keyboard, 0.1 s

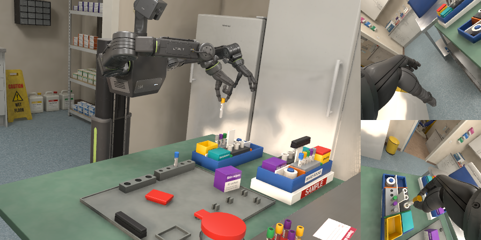R 195 296 1440, 0 100 0, 100 0 6, 4, tips 13 27 104, 13 51 105, 6 38 52, -8 35 47, -18 35 42. L 352 322 1892, 0 100 0, -82 0 57, 81, tips 13 10 103, 18 -89 104, 3 -90 105, -11 -90 102, -24 -88 86. Base. Camera 552, 2 27 96, 100 -9 0

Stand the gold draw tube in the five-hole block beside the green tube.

R> d11 f13 w12 x4
